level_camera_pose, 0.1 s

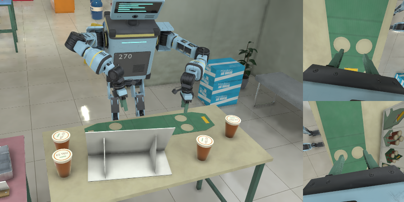R -104 899 1474, 24 97 -11, 35 -19 -92, 58. L 267 962 1599, 0 100 0, -16 0 99, 58. Base. Camera 1073, 3 50 87, 100 -6 0
R474725618524597489535481408058 L567741650500600500484500599058 B500500500

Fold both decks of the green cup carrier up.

R469737617511599495533491406058 L569745649500600500474500597058
